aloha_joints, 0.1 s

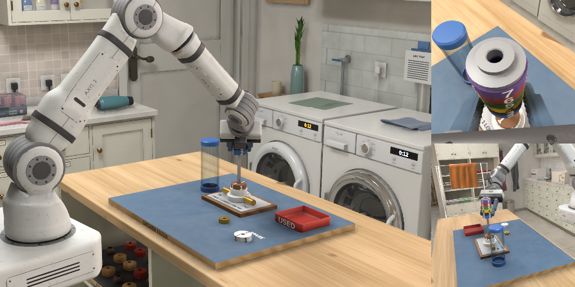R joints 14 33 103 76 43 62, 698 -3 193, 53 55 -65, 72 -70 -1, 44. Torso joints 575. Camera -637 -1317 683, 66 70 -25, 73 -69 1
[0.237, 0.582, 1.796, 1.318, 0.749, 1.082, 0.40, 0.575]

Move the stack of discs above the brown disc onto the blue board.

[0.237, 0.506, 1.824, 1.275, 0.767, 1.142, 0.30, 0.575]
